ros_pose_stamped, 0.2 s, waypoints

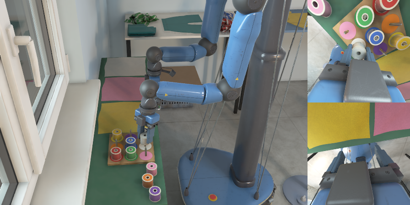R 386 -52 816, 0 0 -100, 0 -100 0, 94. L 446 257 808, 10 10 -99, 70 -71 0, 40. Base. Camera 480 1312 1682, -5 -83 -55, -100 7 0
right_pose: {position: {x: 0.3863, y: -0.0525, z: 0.8158}, orientation: {x: 1.000, y: 0.000, z: 0.000, w: 0.000}}
right_gripper: {position: 0.0940}
left_pose: {position: {x: 0.4465, y: 0.2574, z: 0.8080}, orientation: {x: -0.923, y: -0.378, z: -0.065, w: 0.029}}
left_gripper: {position: 0.0401}
base: {forward: 0.0000, left: 0.0000, turn_left: 0.000}

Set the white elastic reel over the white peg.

right_pose: {position: {x: 0.3861, y: -0.0525, z: 0.8161}, orientation: {x: 1.000, y: 0.000, z: 0.000, w: 0.000}}
left_pose: {position: {x: 0.4466, y: 0.2569, z: 0.8027}, orientation: {x: -0.923, y: -0.378, z: -0.066, w: 0.029}}
left_gripper: {position: 0.0374}
base: {forward: 0.0000, left: -0.0001, turn_left: 0.000}
